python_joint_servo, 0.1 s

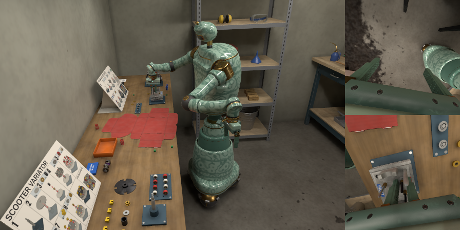R joints 51 49 -47 112 114 -132 18, 436 -269 81, 0 1 -100, 98 -20 0, 19. L joints 69 14 95 120 64 132 0, 154 573 83, 0 0 -100, 0 -100 0, 110. Torso joints 348. Base. Camera 711 1599 832, -20 -87 -46, -97 24 -4
right.servo_j([0.892, 0.863, -0.812, 1.956, 1.996, -2.295, 0.316])
right.gripper.move(0.019)
left.servo_j([1.208, 0.244, 1.656, 2.088, 1.124, 2.295, 0.002])
left.gripper.move(0.110)
torso.move(0.348)
base.move(0.000, 0.000, 0.000)

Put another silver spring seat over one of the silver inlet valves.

right.servo_j([0.989, 0.891, -0.852, 1.977, 2.101, -2.331, 0.377])
